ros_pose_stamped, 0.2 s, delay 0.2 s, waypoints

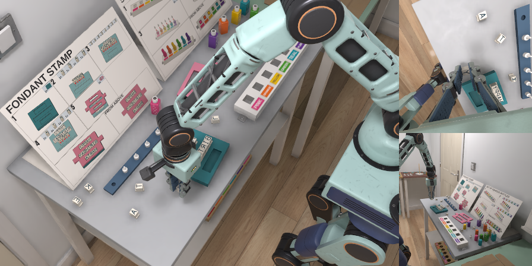R 411 311 86, 1 0 -100, 100 -6 1, 18. Base. Camera 75 722 1156, 30 -45 -84, -83 -55 0
pose: {position: {x: 0.4105, y: 0.3114, z: 0.0856}, orientation: {x: 0.728, y: 0.685, z: 0.004, w: 0.003}}
gripper: {position: 0.0179}
base: {forward: 0.0000, left: 0.0000, turn_left: 0.000}

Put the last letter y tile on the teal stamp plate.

pose: {position: {x: 0.4315, y: 0.2381, z: 0.0782}, orientation: {x: 0.691, y: 0.723, z: 0.000, w: 0.002}}
gripper: {position: 0.0122}
base: {forward: -0.0005, left: -0.0004, turn_left: 0.000}
